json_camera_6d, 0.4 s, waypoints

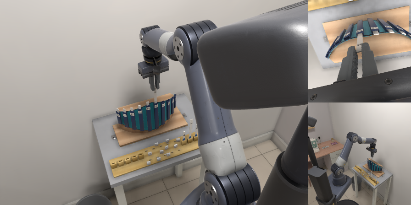R 3 -65 1086, 6 75 66, -89 33 -30, 10. Base. Camera 976, -4 -73 -68
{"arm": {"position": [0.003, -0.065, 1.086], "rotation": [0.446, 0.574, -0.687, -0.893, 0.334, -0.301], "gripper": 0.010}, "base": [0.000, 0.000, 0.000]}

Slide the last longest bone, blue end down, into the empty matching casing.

{"arm": {"position": [0.006, -0.026, 1.122], "rotation": [0.446, 0.574, -0.686, -0.893, 0.334, -0.301], "gripper": 0.000}, "base": [0.000, 0.000, 0.000]}
